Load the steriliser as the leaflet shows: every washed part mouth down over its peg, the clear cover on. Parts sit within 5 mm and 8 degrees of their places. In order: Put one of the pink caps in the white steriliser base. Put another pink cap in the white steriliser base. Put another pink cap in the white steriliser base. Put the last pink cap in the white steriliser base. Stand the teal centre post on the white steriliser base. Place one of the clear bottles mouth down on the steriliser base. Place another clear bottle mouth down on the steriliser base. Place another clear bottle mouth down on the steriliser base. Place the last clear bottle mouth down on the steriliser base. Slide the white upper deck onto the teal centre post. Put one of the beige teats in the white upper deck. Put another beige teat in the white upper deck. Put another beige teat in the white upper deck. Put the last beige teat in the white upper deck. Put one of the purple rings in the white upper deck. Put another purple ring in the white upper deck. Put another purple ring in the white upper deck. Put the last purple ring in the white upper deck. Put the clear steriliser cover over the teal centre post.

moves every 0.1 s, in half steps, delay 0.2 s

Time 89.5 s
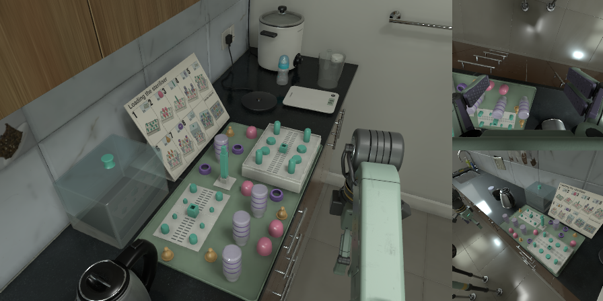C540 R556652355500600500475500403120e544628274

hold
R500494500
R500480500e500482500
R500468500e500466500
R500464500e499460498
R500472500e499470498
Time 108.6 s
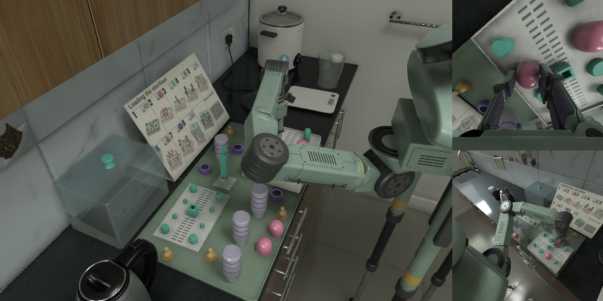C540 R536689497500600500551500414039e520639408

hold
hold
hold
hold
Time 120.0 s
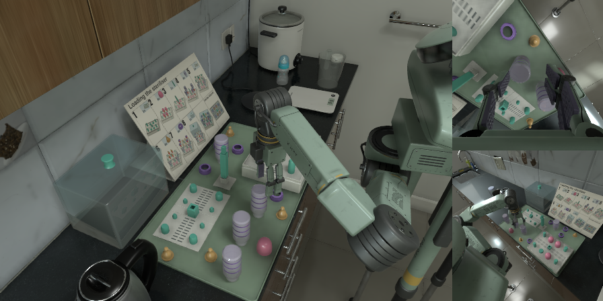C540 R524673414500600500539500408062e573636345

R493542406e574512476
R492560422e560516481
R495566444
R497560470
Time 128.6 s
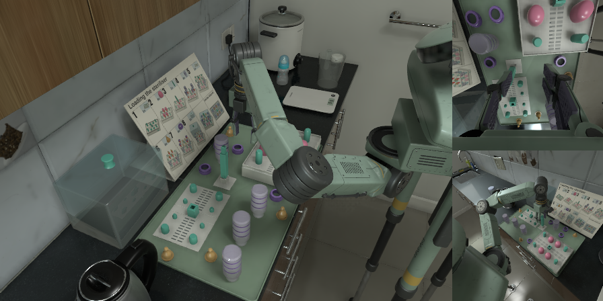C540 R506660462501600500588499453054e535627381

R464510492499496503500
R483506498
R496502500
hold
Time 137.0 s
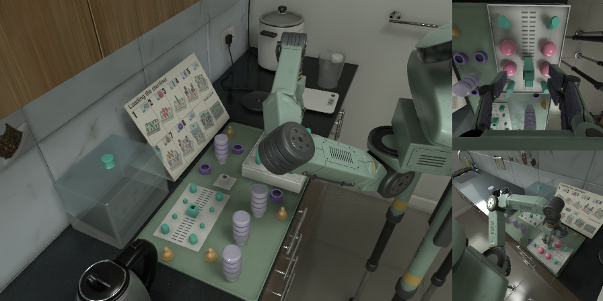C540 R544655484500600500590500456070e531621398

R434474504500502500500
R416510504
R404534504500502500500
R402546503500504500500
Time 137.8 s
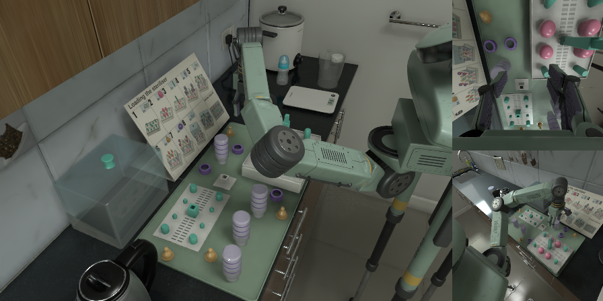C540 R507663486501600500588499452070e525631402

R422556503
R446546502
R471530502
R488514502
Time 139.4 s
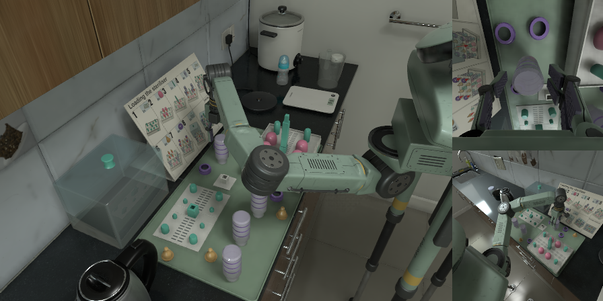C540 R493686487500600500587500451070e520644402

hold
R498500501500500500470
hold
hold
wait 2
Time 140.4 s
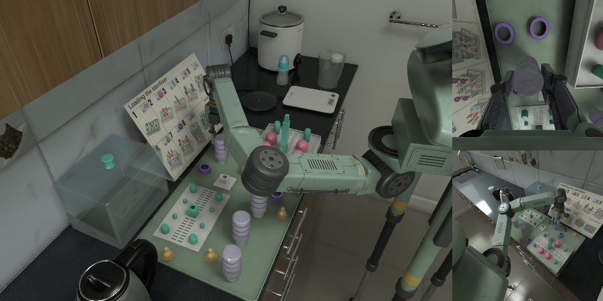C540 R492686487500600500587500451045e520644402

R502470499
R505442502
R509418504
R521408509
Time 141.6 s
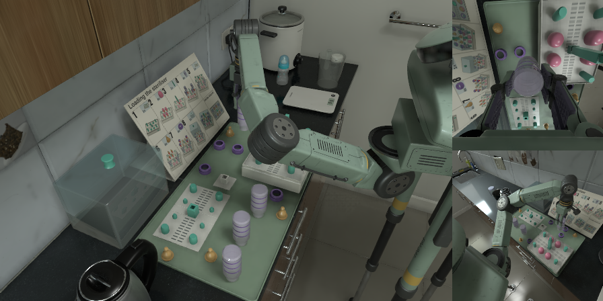C540 R518656497499600500587501451044e525625413

R606500511
R607500504499500498500
R605502496e495504521
R603502492e494508522
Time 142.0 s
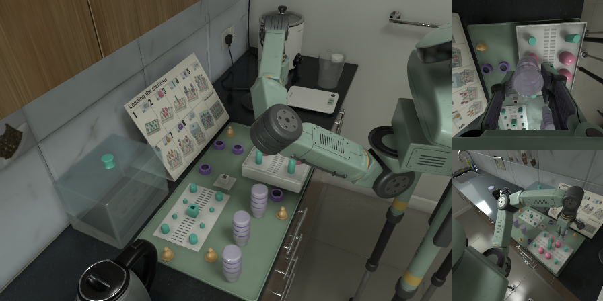C540 R540656501499600500587501451044e527621415

R597504491e500498521
R584504491e494508526
R560508493e487518527
R532510496e492512515
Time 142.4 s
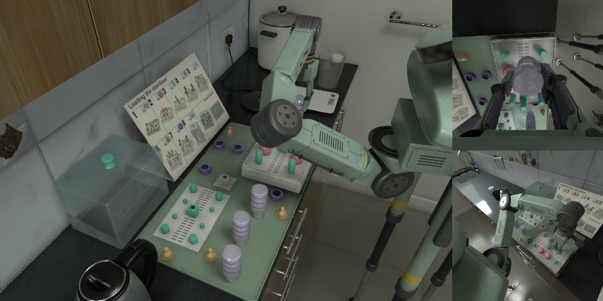C540 R562657499499600500587501451044e526622420

R513506500e498502505
Re498502501
hold
hold
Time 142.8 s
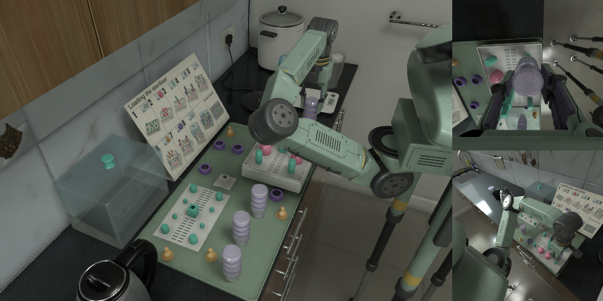C540 R568658498500600500587500451044e526623423

R497514499502500499500
R497528499
R497536499
R499538498
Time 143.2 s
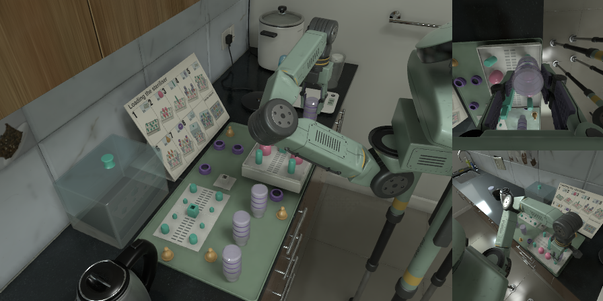C540 R568660498500600500587500451044e525625422

R500540500
R500538500
R500536500
R500528500
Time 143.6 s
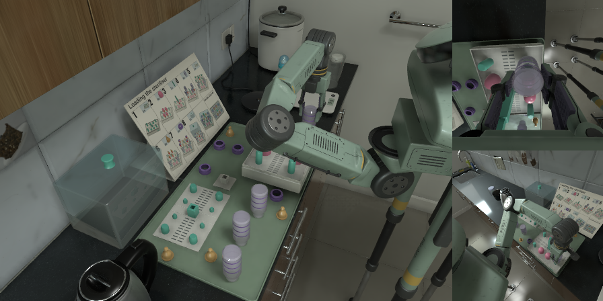C540 R568669498500600500587500451044e523628421

R500516500
hold
hold
hold
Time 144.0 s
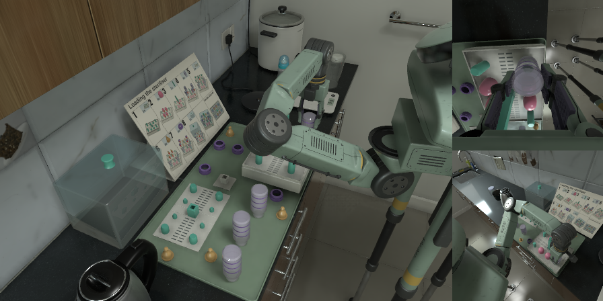C540 R568674498501600500587500451044e522630421

R500500500500500500526
hold
hold
hold
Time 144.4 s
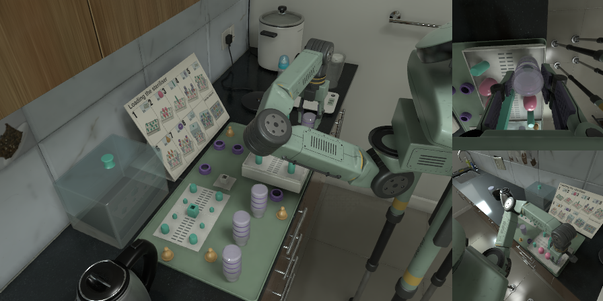C540 R568674498501600500587500451051e522630421

hold
hold
R500488500
R500470500
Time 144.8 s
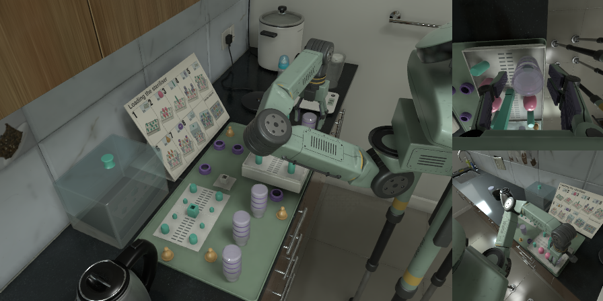C540 R568674498501600500587500451070e522630421

R497446495
R492424486
R482414471
R470424453
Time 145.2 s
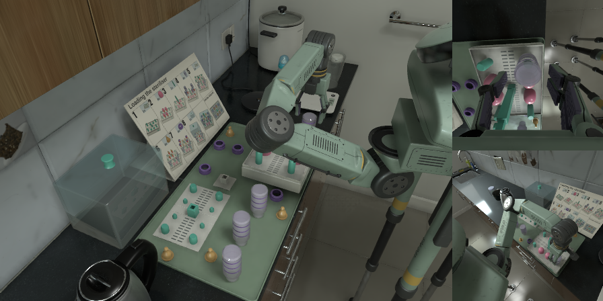C540 R567660496501600501587500451070e524626420

R456444435
R448468421
R442488413e508526409
R444506412498500501500e531508388
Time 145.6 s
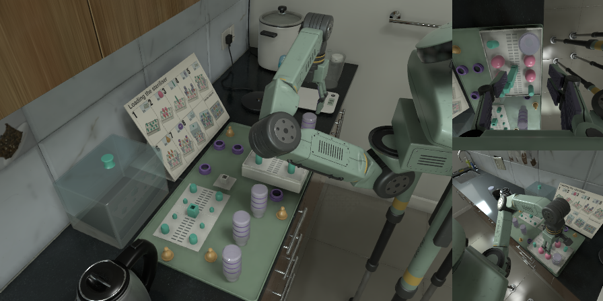C540 R558650483501600501587500451070e525627407

R443516410e545504381
R444522412e551508388
R443528415e555514395
R446532416e567506400
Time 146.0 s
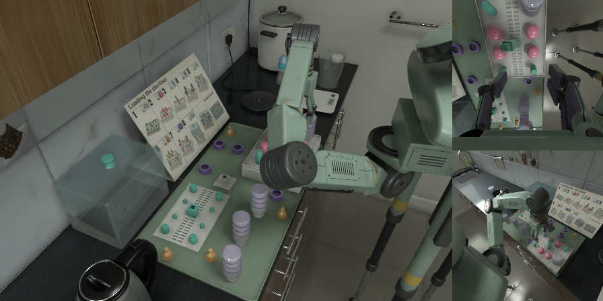C540 R546653465500600501587500451070e533630383

R447534419e568506411
R446534418e570506424
R447534419e570506433
R446536418e565512440
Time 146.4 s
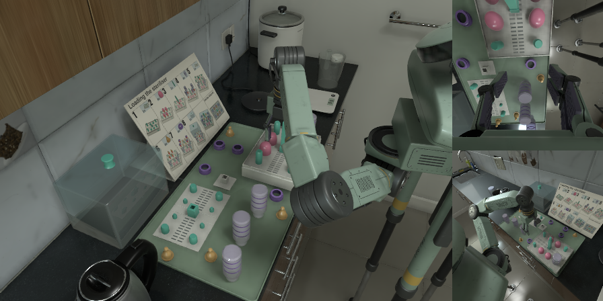C540 R534660447501600501587500451070e547632363

R449540423e559512450
R452546428e553512460
R462544443
R477538467
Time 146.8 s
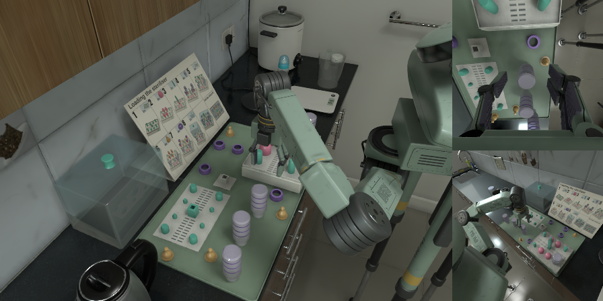C540 R522670428501600501587500451070e561635352

R490526485
R497512495
hold
R501500502498500501500
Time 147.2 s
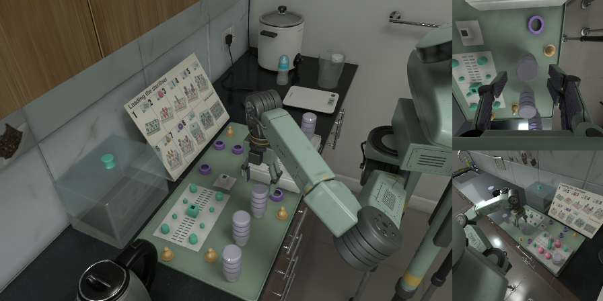C540 R520675425500600501587500451070e562639349

hold
R500506500
R498520501
R498534501
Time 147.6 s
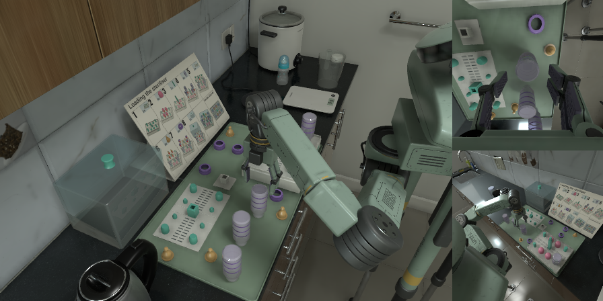C540 R520675425500600500587500451070e562639349

R501544502
R500542500
R500534500
R500520500
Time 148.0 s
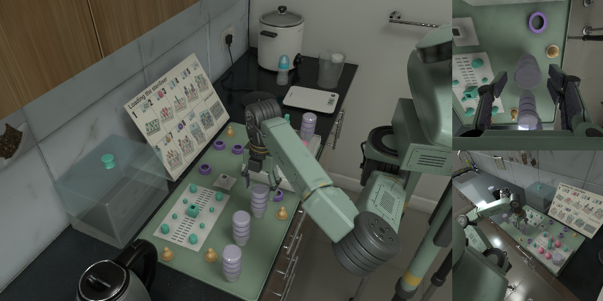C540 R520684425500600500587500451070e562643348

R500510500
hold
hold
R500500500500500500470
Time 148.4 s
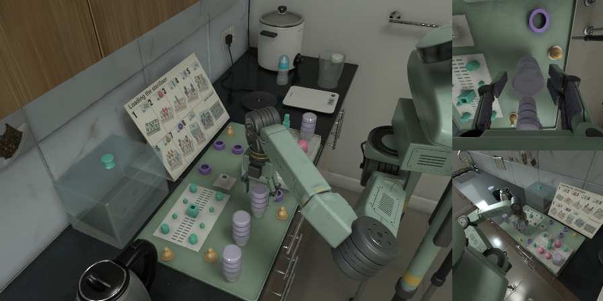C540 R520686425500600500587500451070e562644348

hold
hold
hold
hold
hold
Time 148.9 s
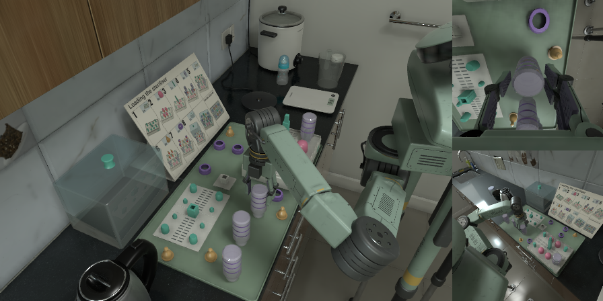C540 R520686425500600500587500451049e562644348

hold
hold
R500496500
R500478500
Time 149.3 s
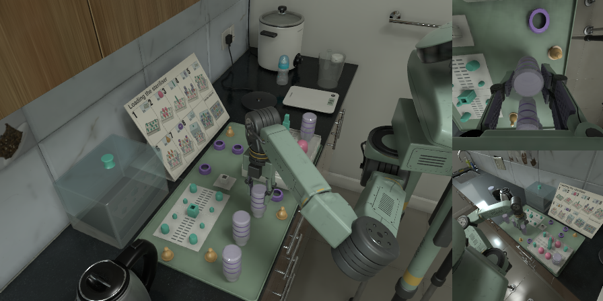C540 R520686425500600500587500451045e562644348

R501456502
R501432506
R500414516
R502410533
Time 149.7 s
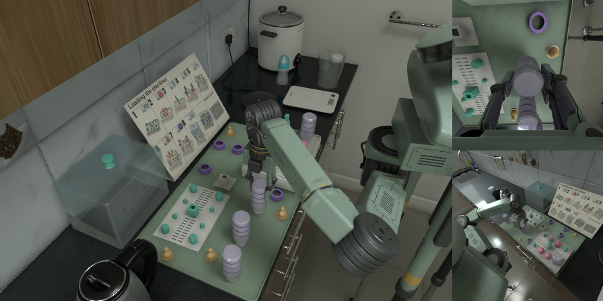C540 R520677426500600500587500451045e562640349

R502416551
R503432573e469436556
R504456587
R503476598
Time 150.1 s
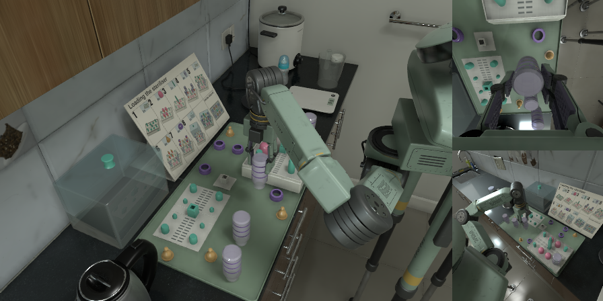C540 R521660437500600500587500451045e556627359

R505492602e443478572
R510498603e437494573
R516500605e432504580
R522500604e438504583
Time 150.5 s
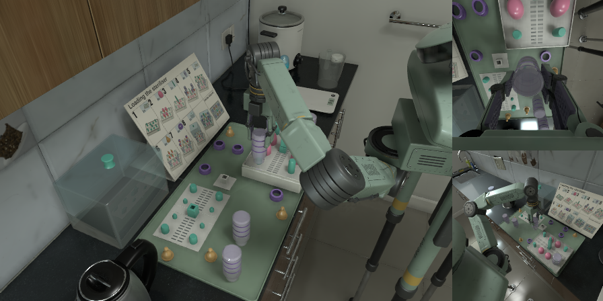C540 R522656458500600499587499451045e544621375

R527502601e443510588
R534500600e451508590
R538500595e463500588
R543500593e465506591
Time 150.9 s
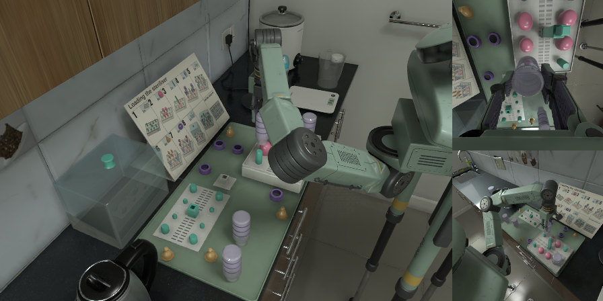C540 R529656483500600499587499451045e532622395

R547502595e473504594
R546504589e487498589
R543504579e485512585
R532506560e485518569
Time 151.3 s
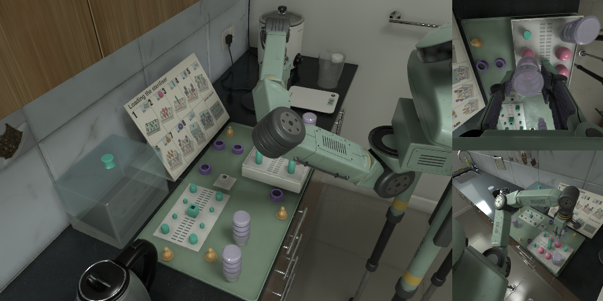C540 R538657501500600499587499451045e527621415

R520510541
R509508520
R503502505
hold
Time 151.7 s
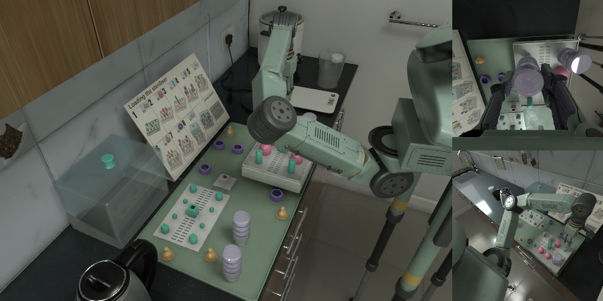C540 R543658510500600500587500451045e525624426

hold
R502514499
R502530499
R499538498
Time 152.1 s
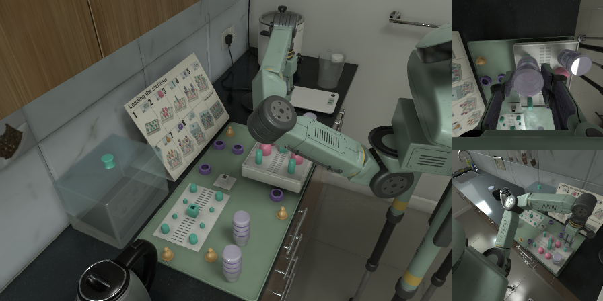C540 R543660510500600500587500451045e525624425

R499538498
R500538500
R500538500
R500534500
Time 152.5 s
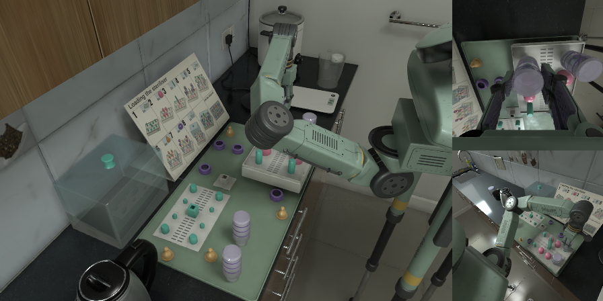C540 R543668510500600500587500451045e523628424

R500530500
R500518500
hold
hold
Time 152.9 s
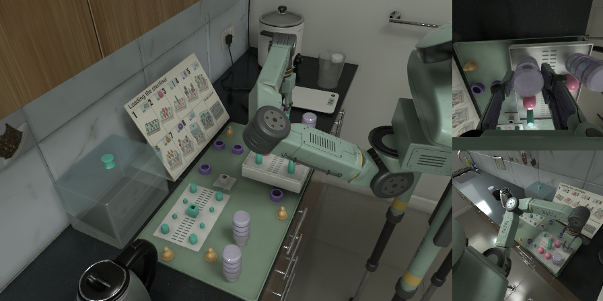C540 R543674510500600500587500451045e522630424

R500500500500500500525
hold
hold
hold
hold
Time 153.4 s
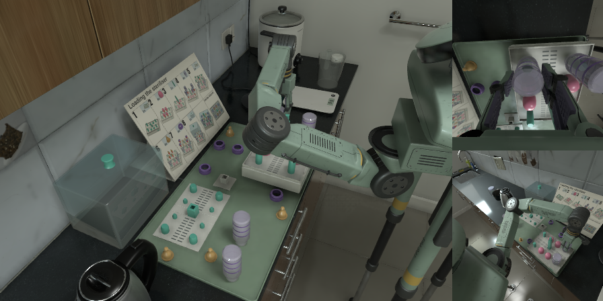C540 R543674510500600500587500451053e522630424

hold
R500488500
R500466500
R498440496
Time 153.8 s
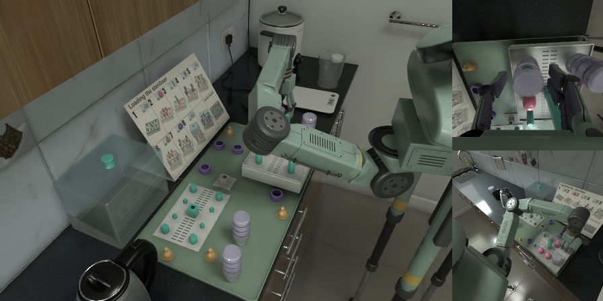C540 R543674510500600500587500451070e522630424

R497416490
R493412474
R486424457
R478450434
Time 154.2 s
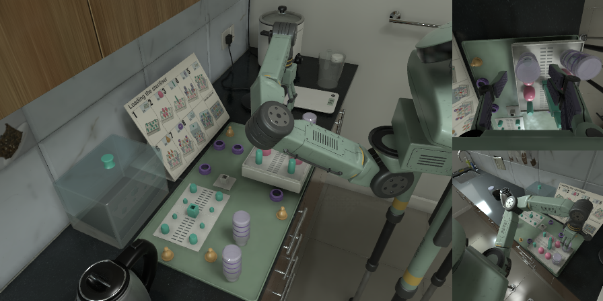C540 R542657507500600500587500451070e525624423

R471478413
R467498402
R466510398
R466516398
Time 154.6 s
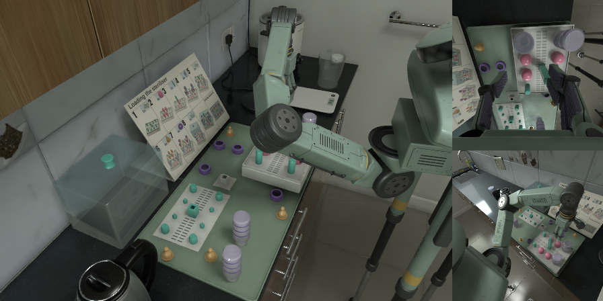C540 R536650490500600501587500451070e526625407

R466520398e529518398
R465524396e551500388
R466524395e557504394
R467524397e559510402
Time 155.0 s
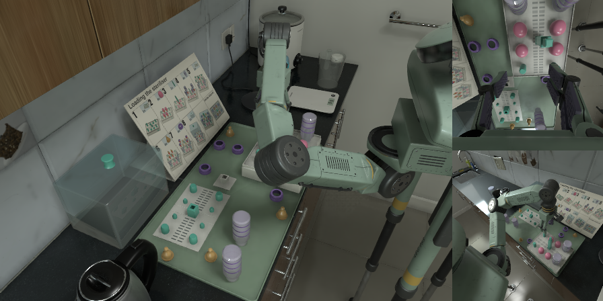C540 R530654471500600501587500451070e532629385

R466526400e558514414
R466526398e566512419
R466526400e571508425
R466528400e578498433
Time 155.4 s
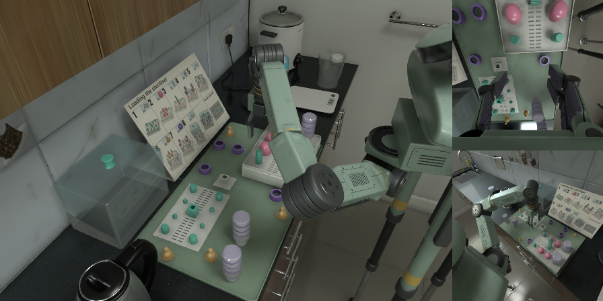C540 R523659449500600500587500451070e545632365

R466528400e567510443
R466528400e565512451
R466528400e563512457
R468526403e553514464
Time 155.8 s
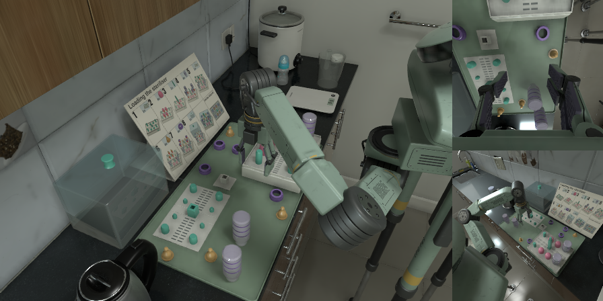C540 R514666424500600501587500451070e561634352

R468528406e556502472
R473530421e546500480
R481526444
R488518470
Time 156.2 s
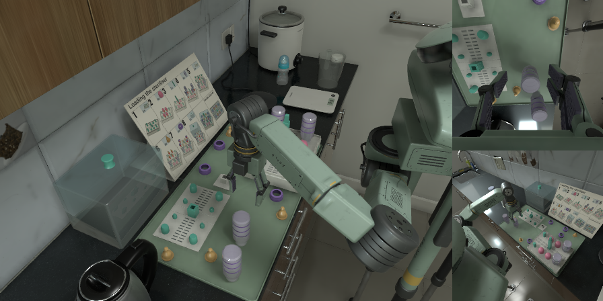C540 R508672404501600500587500451070e572636346

hold
hold
hold
hold
